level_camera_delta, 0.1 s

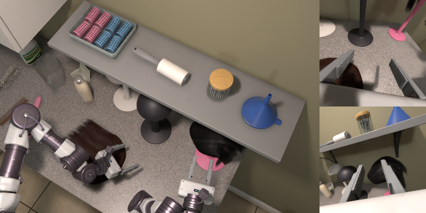R 135 1058 313, 26 -3 96, 97 0 -26, 45. L -145 1355 413, 68 57 46, 57 -2 -82, 100. Camera 1473, -1 90 43, 100 1 0

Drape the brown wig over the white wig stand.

R500500500500500500500 L437513500494492509503
